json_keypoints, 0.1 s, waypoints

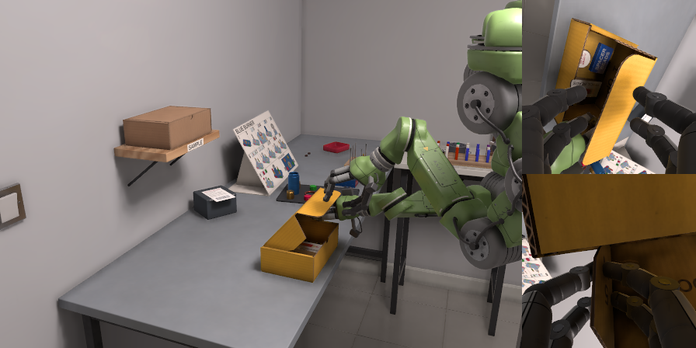R 526 -117 975, 96 -11 -24, 14 98 11, 0, tips 18 -13 145, 18 0 142, -18 7 145, -18 -6 146. L 417 27 1071, 66 -2 -75, 72 30 62, 46, tips 19 31 147, 18 -30 146, -18 -31 147, -18 31 147. Base. Camera 139 1155 1525, 38 -87 -31, -92 -40 -2
{"right": {"points": [410.5, -103.6, 1004.0, 524.7, -127.0, 973.5, 527.5, -107.3, 975.7], "thumb": [18.4, -12.6, 145.3], "index": [18.4, 0.0, 142.4], "middle": [-18.4, 7.0, 145.1], "ring": [-18.4, -5.9, 145.5]}, "left": {"points": [337.6, 29.8, 1160.6, 440.4, 37.1, 1091.0, 393.2, 17.2, 1050.1], "thumb": [18.9, 31.2, 146.7], "index": [18.4, -30.4, 146.5], "middle": [-18.4, -30.7, 146.7], "ring": [-18.4, 31.4, 146.9]}, "base": [0.0, 0.0, 0.000]}

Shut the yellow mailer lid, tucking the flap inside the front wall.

{"right": {"points": [411.9, -104.1, 1003.1, 525.8, -128.0, 972.0, 528.7, -108.3, 974.1], "thumb": [17.9, 6.2, 135.3], "index": [18.4, -25.9, 124.4], "middle": [-18.4, -19.6, 128.9], "ring": [-18.4, 27.8, 122.7]}, "left": {"points": [408.4, 6.0, 1189.4, 501.2, 5.7, 1106.5, 445.8, 3.4, 1070.7], "thumb": [18.9, 31.6, 146.8], "index": [18.4, -29.7, 146.8], "middle": [-18.4, -30.5, 146.8], "ring": [-18.4, 31.3, 146.1]}, "base": [-0.4, 0.8, 0.000]}
